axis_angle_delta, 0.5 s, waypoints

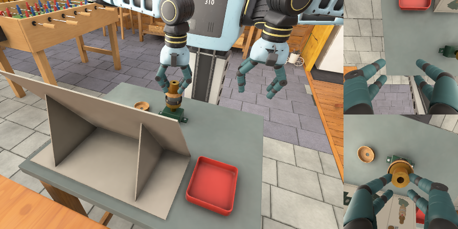R 421 49 144, -1 0 -100, -37 93 0, 27, tips 18 -22 131, 19 22 131, -19 21 131, -19 -24 131. L 380 283 189, 0 0 -100, 11 -99 0, 57, tips 19 37 131, 19 -37 131, -19 -37 131, -19 36 131. Base. Camera 900 278 458, -70 -34 -63, -46 89 3

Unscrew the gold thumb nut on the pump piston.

right position: 0.2 -0.6 0.0; rotation: -0.02 -0.01 -1.00 19.8; gripper: 1.2; thumb: 0.0 1.0 -0.3; index: 0.0 -1.2 -0.4; middle: 0.0 -1.4 -0.4; ring: 0.0 1.5 -0.4
left position: 0.0 0.0 0.0; thumb: 0.0 0.0 0.0; index: 0.0 0.0 0.0; middle: 0.0 0.0 0.0; ring: 0.0 0.0 0.0
